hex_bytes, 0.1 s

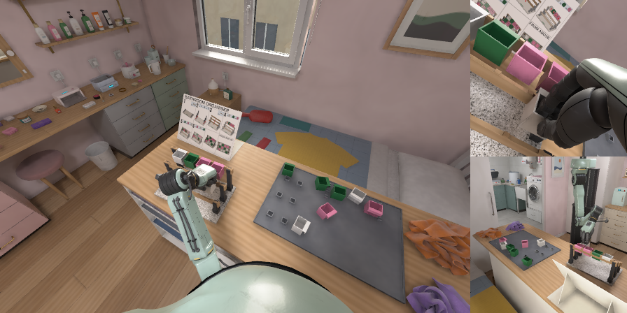R -130 673 458, 4 100 8, 48 -9 87, 0, tips 19 47 148, 31 62 150, 9 65 150, -13 51 67. Base. Camera 845, 0 73 69, 100 0 0

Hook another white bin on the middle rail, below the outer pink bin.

8047FB801800800800FEB800800800800800800800800800800800800800800800
